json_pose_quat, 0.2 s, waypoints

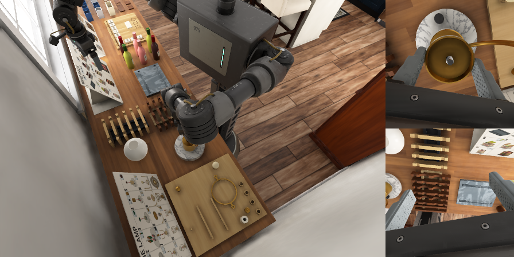R 483 -344 465, 0 0 -100, 0 -100 0, 110. L 341 88 188, -14 16 -98, 76 65 0, 68. Base. Camera 678 430 1079, -36 -33 -87, -69 72 0
{"right": {"position": [0.483, -0.344, 0.465], "rotation": [0.000, -1.000, 0.000, 0.000], "gripper": 0.110}, "left": {"position": [0.341, 0.088, 0.188], "rotation": [0.095, -0.413, -0.905, -0.045], "gripper": 0.068}, "base": [0.000, 0.000, 0.000]}

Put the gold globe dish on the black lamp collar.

{"left": {"position": [0.341, 0.088, 0.189], "rotation": [0.096, -0.413, -0.904, -0.046], "gripper": 0.079}}
